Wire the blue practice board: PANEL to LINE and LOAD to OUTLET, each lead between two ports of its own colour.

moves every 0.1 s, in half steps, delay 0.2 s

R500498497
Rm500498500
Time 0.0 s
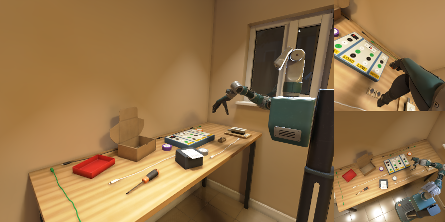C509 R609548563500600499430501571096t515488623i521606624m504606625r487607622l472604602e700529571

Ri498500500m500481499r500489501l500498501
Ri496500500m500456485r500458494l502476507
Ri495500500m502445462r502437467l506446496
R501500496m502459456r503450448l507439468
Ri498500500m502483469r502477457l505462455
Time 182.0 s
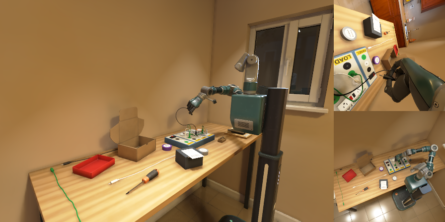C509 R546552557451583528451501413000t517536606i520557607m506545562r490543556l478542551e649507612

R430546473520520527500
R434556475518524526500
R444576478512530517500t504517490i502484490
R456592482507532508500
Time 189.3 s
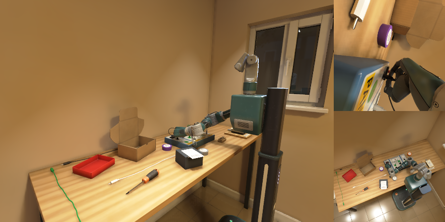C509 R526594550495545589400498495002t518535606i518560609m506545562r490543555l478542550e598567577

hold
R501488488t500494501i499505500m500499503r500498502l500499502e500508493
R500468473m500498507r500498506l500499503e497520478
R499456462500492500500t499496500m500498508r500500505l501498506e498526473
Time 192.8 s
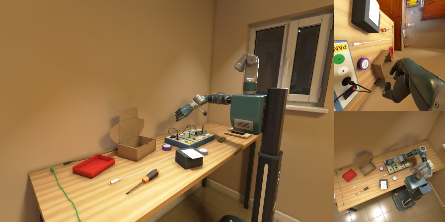C509 R524562538435571528460500408013t517527606i517566608m506544575r490540566l479539560e620525607

R500500497 B500500503
B500500514
B500500529
B500500546
B500500558
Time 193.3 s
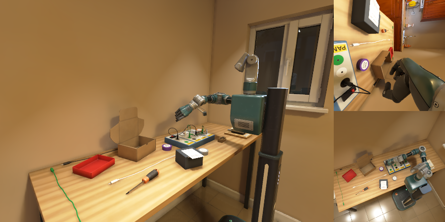C509 R523562536434570527462500408013t517527606i517566608m506544575r490540566l479539560e619525606

B500500569
B500500575
B500500579
B500500578
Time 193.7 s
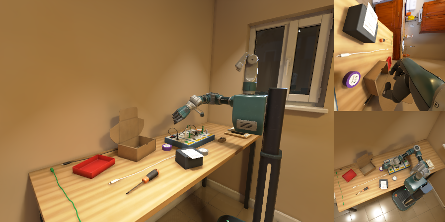C509 R516562516431571515478500402013t517527606i517566608m506544575r490540566l479539560e601525602

B500500574
B500499566
B500499556
B500500543
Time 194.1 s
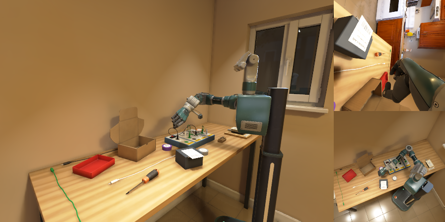C509 R514562489429571500499500400013t517527606i517566608m506544575r490540566l479539560e578525592

B500500528
hold
hold
hold
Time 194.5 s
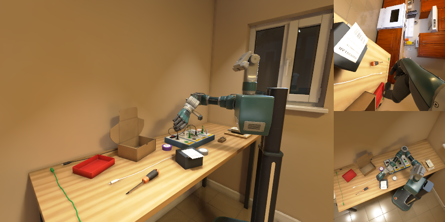C509 R515562476429571493510500401013t517527606i517566608m506544575r490540566l479539560e565525583

hold
hold
hold
R510502507501490498500
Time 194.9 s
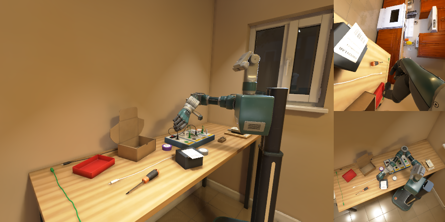C509 R515562476429570493510500401013t517527606i517566608m506544575r490540566l479539560e565525583

R517506518502482494500
R519510524504478485500
R518514523506480475500
R517514520508480469500
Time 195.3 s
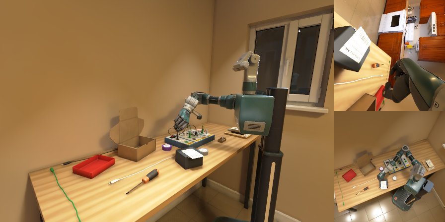C509 R517563479432572488518500402013t517527606i517566608m506544575r490540566l479539560e567523585

R517516518509482464500
R518518519510482463500
R518522519512482464500
R518526519514482465500
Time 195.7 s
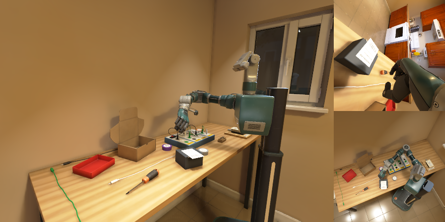C509 R520566483451586485531500405013t517527606i517566608m506544575r490540566l479539560e569520587

R517530518515482466500
R514532518515482466500
R512532517517484468500
R511532516518484469500e476508465
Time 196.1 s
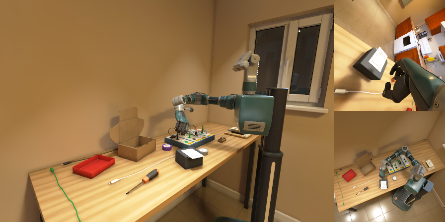C509 R525572488475596488543500410013t517527606i517566608m506544575r490540566l479539560e566524584

R509534514518484469500e473506460
R506536515518482469500
R502534514520482470500
R499532514522482471500
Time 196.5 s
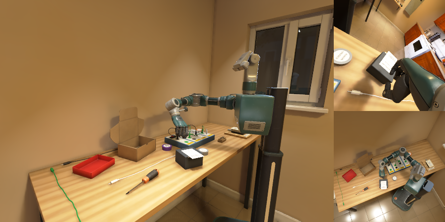C509 R527579492497600498553500415013t517527606i517566608m506544575r490540566l479539560e562526578

R498530513523484472500
R494530511524484471500
R491528508524486471500
R487528510526488472500
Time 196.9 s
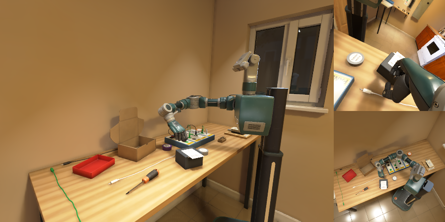C509 R527585496517598514563500422013t517527606i517566608m506544575r490540566l479539560e556530567

R484528511526492472500
R480536513524496475500
R479546512520498480500
R484552511513500490500
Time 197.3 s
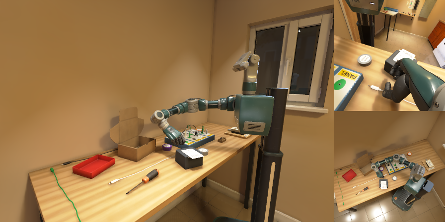C509 R524591499536587533568500427013t517527606i517566608m506544575r490540566l479539560e551536547

R491548506
R498530503
R502512501
hold
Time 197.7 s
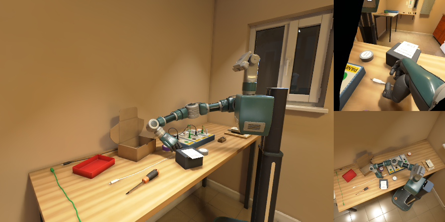C509 R521600501540583538568500427013t517527606i517566608m506544575r490540566l479539560e551541538

hold
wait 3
R502498501
R503496502
hold
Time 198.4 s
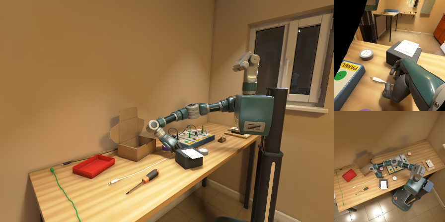C509 R521600501540584538568501427013t517527606i517566608m506544575r490540566l479539560e551542537

hold
hold
R507500500492500507500
R511500506486498515500
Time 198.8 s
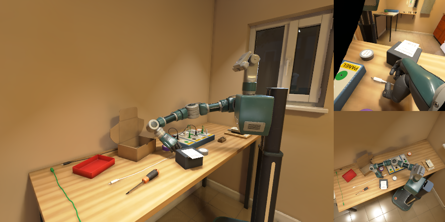C509 R521600501540584538568501427013t517527606i517566608m506544575r490540566l479539560e551542538

R515500514480498523500
R519500514475498526500
R520500513474498525500
R519500512476498522500
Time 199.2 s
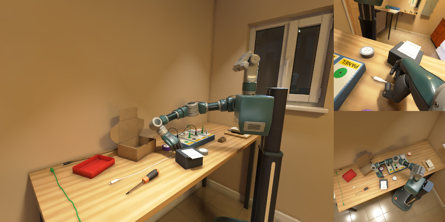C509 R523601503530591530569501428013t517527606i517566608m506544575r490540566l479539560e552540548

R514500508481498518500
R511500506486498515500
R506500502491500508500
hold
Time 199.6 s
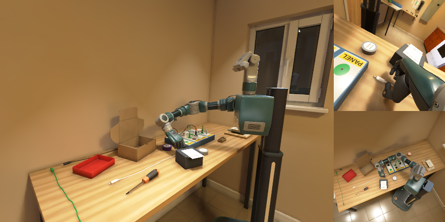C509 R526601505515598515570500429013t517527606i517566608m506544575r490540566l479539560e556540565

hold
hold
hold
R506506502506500495500
R509512504511500488500
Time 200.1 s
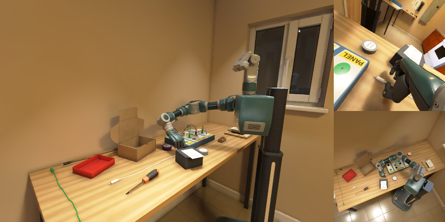C509 R526601505513598513570500429013t517527606i517566608m506544575r490540566l479539560e558540568

R509516504518500483500
R508516503520500480500
R506516502519500482500
R506518502516500485500
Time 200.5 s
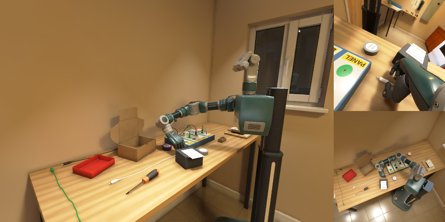C509 R527604506521595521570500429013t517527606i517566608m506544575r490540566l479539560e557541565

R506522502510500490500
R506528502506500495500t500502500i500497500
R504526501i500497499m500500499
R503518500t500508497i501492496m500500497r500501498l500500498e499504492
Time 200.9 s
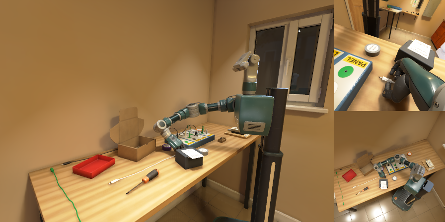C509 R529608507530591529570500429013t517527606i517566608m506544575r490540566l479539560e555544558

R501508498t500501500i500499500m499500500r500501500l500501500
Rt501505498i501495498m500500499r500500499l500500499
Rt501509497i502491497m500500497r500500497l500500497
Rt499498502i499502502m500500501r500500501l500500501
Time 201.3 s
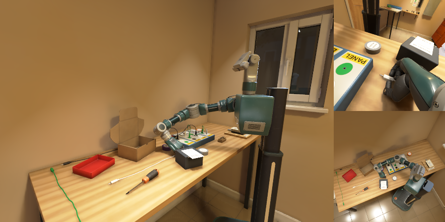C509 R529611508531590530570500429005t518532605i518561606m506543573r490541565l479539559e555545557

Rt499495503i498506503
Rt499494503i498507503m500500502r500500502l500500502
R501504498t499495502m500500501r500500501
R501508498i499504501
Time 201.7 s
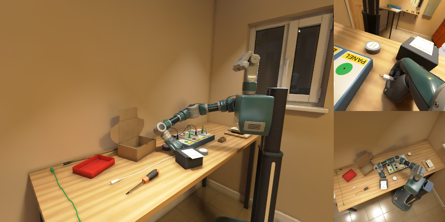C509 R529610508530590530570500429005t518532606i518562607m506543574r490540566l479539559e555545557

Rt499496501i499503501
hold
Rt499496502
Rt499501500i500498500m500500499r500500499
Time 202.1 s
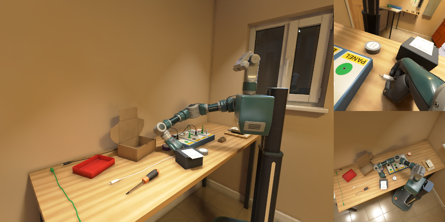C509 R529611508530590530570500429008t518530606i518564607m506543574r490540566l478539559e555545556

Rt500506498i501494498m500500497r500500497l501500497
Rt501511496i502489495
Rt501517492i503485492m500500497r500500497
R504502498t501514494i502488494m500500497r500500497l501500498
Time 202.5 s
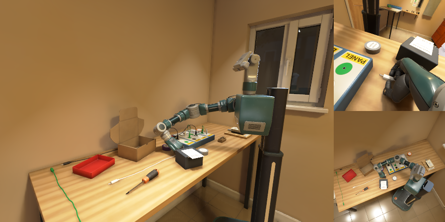C509 R529611508530590530570500429004t518533604i518560606m506543572r490540564l479539558e555545556

R504492498t501514494i503487494m500500497r500500497l501500498
R504480498498500503500t501514493m500500497r500500497l500500498
R503460500488500513500t501514492i503485492m500500497r500500497l500500498
R503452500480500520500t500510495i502489494m500500497l500500498
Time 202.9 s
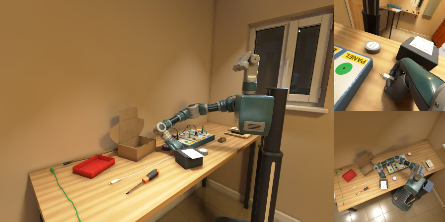C509 R529610508530590530570500429000t519537605i518559606m506543568r490540561l479539555e555545557

R502464501484500515500t500505498i501493497m500500497r500501497l500501498
Rt500505497m500500497l500501498
Rm500501498
Rr499501499l500501499
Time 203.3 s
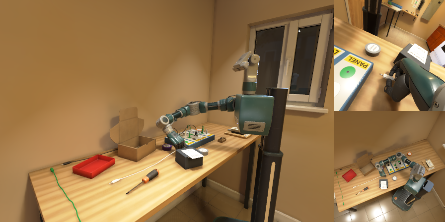C509 R529603508521596521570500429000t518537605i518559607m506543565r491541558l479540552e557541566

R502500497m500502499
hold
Ri501494497r500502499l500501500
R501502498
hold
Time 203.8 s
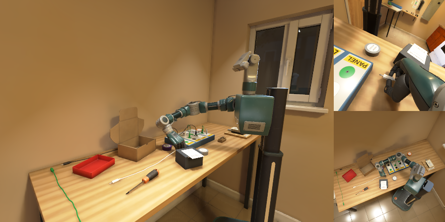C509 R529603507521596520570500429001t518536605i518558607m506545562r490542556l478541551e557542566

Rt501507497i502492497
hold
hold
hold
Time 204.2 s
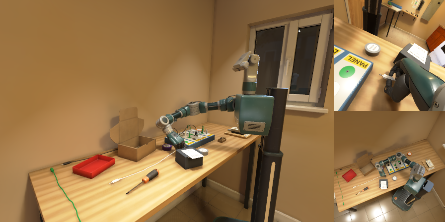C509 R528604507521595521570500429001t518536605i519558607m506546562r490543556l478542551e557542566

R519480494e503486512
R540460493499502502500e509474532
R566446495496504505500e524468561
R585444497495510506500
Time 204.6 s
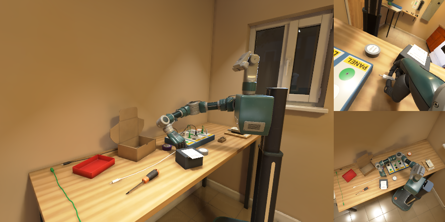C509 R530601507521596521570500429001t518536606i520558607m506546562r490543556l478542551e557541566

R590444500490516513500t501509496i500492495
R583444503485524516500t501510495i501490494
R571448506483528520500t502512493i502489493e568478589
R558452509484528521500t502514492i503487492e570474580
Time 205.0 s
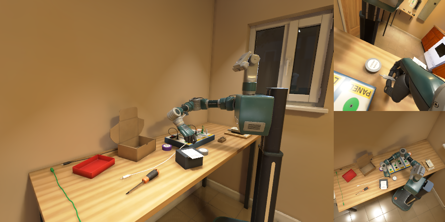C509 R546591507516598514564501423001t518536606i519558607m506546562r490543556l478542551e564535581

R542454514486528522500t502513493i501488493
R527454518486528522500t501508496i499492496l500500499
R509454524486528525500t501507497i501493496
R494456528488528526500
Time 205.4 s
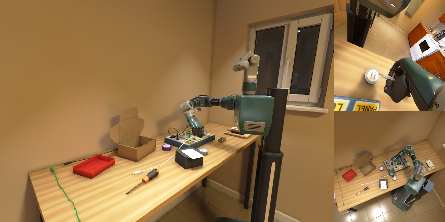C509 R557581509503600502548500412001t519536606i521558607m506546562r490543556l478542551e578530597

R476458535491528526500
R464460538492526524500
R452464541494526525500e557488531
R445466544495528526500e550486523
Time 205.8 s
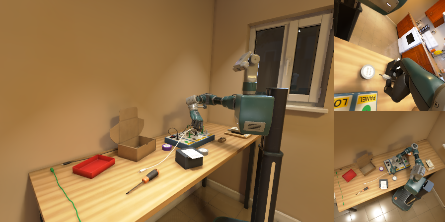C509 R553572515485599495530500405001t519536606i520558607m506546562r490543556l478542550e592527608

R439470544497528528500e544488518
R438474543497528528500
R439480541497528528500
R442484541498528529500
